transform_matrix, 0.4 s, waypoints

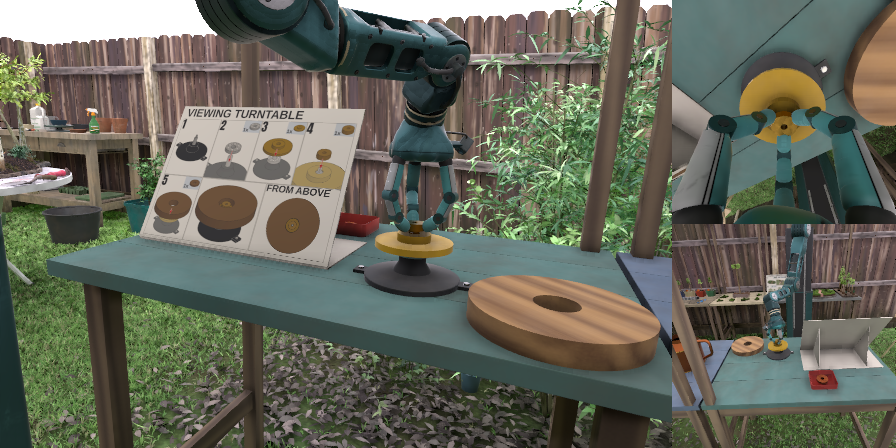R 481 -165 94, -5 -1 -100, -90 -43 5, 24, tips 0 -20 151, 17 10 151, -18 10 152. Base. Camera -187 -343 239, 88 41 -22, 43 -90 3
matrix: 0.431 -0.901 -0.049 0.481 -0.902 -0.431 -0.010 -0.165 -0.012 0.048 -0.999 0.094; gripper: 0.024; thumb: 0.000 -0.020 0.151; index: 0.017 0.010 0.151; middle: -0.018 0.010 0.152
base: 0.000 0.000 0.000

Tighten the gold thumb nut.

matrix: 0.363 -0.931 -0.041 0.479 -0.932 -0.362 -0.012 -0.165 -0.004 0.043 -0.999 0.095; gripper: 0.009; thumb: 0.000 0.002 0.139; index: -0.009 -0.003 0.134; middle: 0.011 -0.007 0.131
